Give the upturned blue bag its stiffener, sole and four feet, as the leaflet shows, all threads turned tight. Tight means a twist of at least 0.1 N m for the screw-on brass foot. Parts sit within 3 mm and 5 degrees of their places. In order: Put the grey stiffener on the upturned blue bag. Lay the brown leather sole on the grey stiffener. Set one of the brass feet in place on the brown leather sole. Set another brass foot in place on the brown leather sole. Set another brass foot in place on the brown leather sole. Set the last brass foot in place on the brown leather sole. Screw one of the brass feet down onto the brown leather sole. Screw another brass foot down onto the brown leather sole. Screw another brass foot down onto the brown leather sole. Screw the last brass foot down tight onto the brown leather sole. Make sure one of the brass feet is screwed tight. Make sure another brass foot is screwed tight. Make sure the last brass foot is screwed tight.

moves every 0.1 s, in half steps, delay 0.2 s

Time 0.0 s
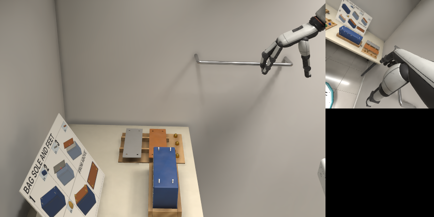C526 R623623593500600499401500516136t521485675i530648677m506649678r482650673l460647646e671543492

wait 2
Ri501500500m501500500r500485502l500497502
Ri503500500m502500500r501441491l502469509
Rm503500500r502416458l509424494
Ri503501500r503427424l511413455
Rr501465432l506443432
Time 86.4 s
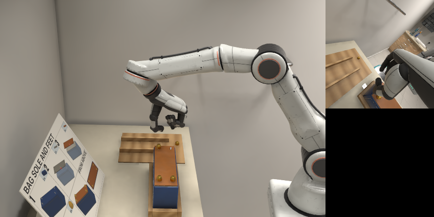C526 R510673559499600499590501544013t524541655i525591656m509561604r486557592l469557582e580586512

R546514611
R542534601504500497500
R532568573l500499501
R520598546
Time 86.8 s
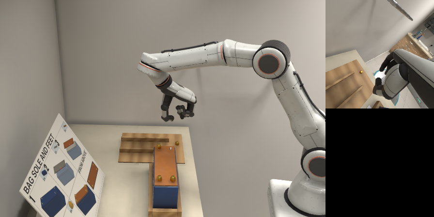C526 R520675583500600499590501543014t524542655i525591656m509562605r486557594l470556584e583586520

R510610526
R507604516
R506582506
R503554499
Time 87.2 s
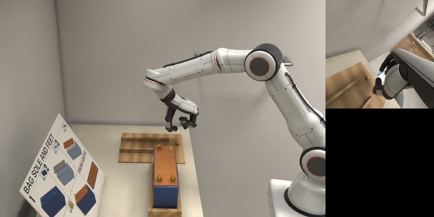C526 R525696593501600499590499543014t524542655i525591656m509562605r486557594l469555585e580590527

R501526498
hold
hold
R501498498
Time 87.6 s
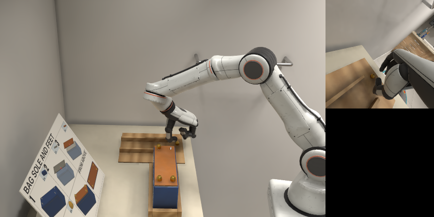C526 R525706593501600500590499543014t524542655i525591656m509562605r486557594l469555585e577594529

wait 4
R501498498
hold
hold
hold
R495510509
R488520516
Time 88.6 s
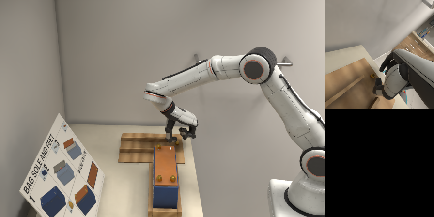C526 R525706593501600500590499543014t524542655i525591656m509562605r486557594l469555585e577594529

R490530513
R496532507
R501526503
R502516501
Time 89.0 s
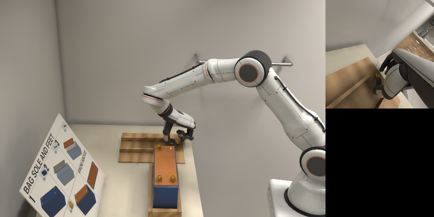C526 R523711596501600500590499543014t524542655i525591656m509562605r486557594l469555585e574597531

hold
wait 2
Rt500505500i500496501
hold
hold
